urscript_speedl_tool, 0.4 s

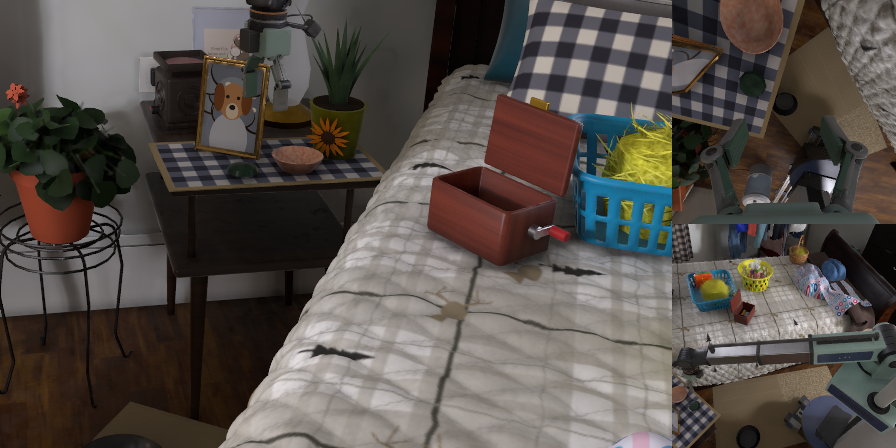R -88 490 1593, 0 100 0, 62 0 -78, 80. Base. Camera 1208, 3 41 91, 100 -8 0

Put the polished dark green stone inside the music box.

speedl(in_tool([0.005, -0.123, 0.155, -0.01, 0.00, -0.01]), a=5)
rq_move(37)
set_base([0.000, 0.000, 0.000])
